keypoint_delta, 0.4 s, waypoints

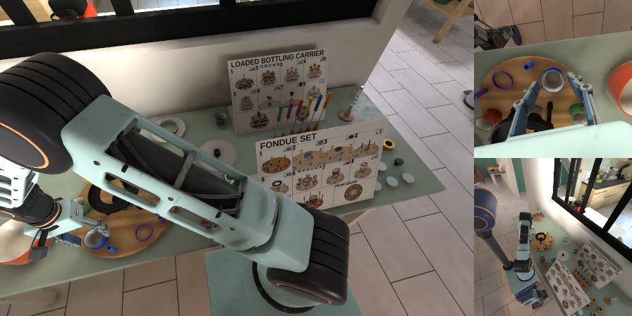R -439 677 179, 0 100 0, -93 0 -36, 69. Base. Camera 750, 0 83 56, 100 0 0

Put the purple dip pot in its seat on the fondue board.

R524384532510501489485500518 B500500500
